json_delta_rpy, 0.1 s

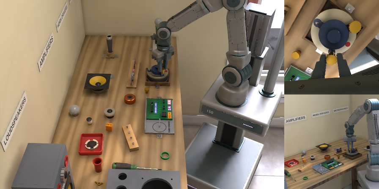R 157 -360 100, 0 -1 -100, -93 36 0, 23. Base. Camera 1470 294 1153, -66 -39 -64, -51 86 0

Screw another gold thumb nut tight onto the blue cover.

{"arm": {"position": {"x": 0.0, "y": 0.0, "z": -3.4}, "grip": 0.00}}
